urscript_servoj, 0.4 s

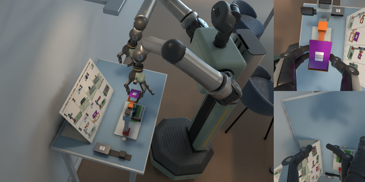R joints 123 48 -122 125 -69 1 5, 497 -236 959, 24 0 -97, -90 37 -22, 37, tips 0 -28 144, 23 103 129, 0 27 146, -23 103 129. L joints 128 -8 -122 101 -72 30 -14, 468 33 977, 9 36 -93, 94 -35 -4, 48, tips 0 34 145, 23 -32 147, 0 -32 147, -23 -102 130. Torso joints 696. Base. Camera 641 858 2037, -14 -62 -78, -99 13 7
servoj([2.1466, 0.8337, -2.1206, 2.1763, -1.2046, 0.0172, 0.0942]) # right
rq_move(180) # right
set_thumb([0.000, -0.028, 0.144]) # right
set_index([0.023, 0.103, 0.129]) # right
set_middle([0.000, 0.027, 0.146]) # right
set_ring([-0.023, 0.103, 0.129]) # right
servoj([2.2310, -0.1343, -2.1284, 1.7660, -1.2559, 0.5157, -0.2403]) # left
rq_move(158) # left
set_thumb([0.000, 0.034, 0.145]) # left
set_index([0.023, -0.032, 0.147]) # left
set_middle([0.000, -0.032, 0.147]) # left
set_ring([-0.023, -0.102, 0.130]) # left
set_torso([0.696])
set_base([0.000, 0.000, 0.0000])

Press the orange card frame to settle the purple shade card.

set_index([0.023, 0.102, 0.130]) # right
servoj([2.2190, -0.1443, -2.1314, 1.7541, -1.2560, 0.5145, -0.2320]) # left
rq_move(157) # left
set_ring([-0.023, -0.103, 0.129]) # left
set_base([0.000, 0.000, 0.0002])
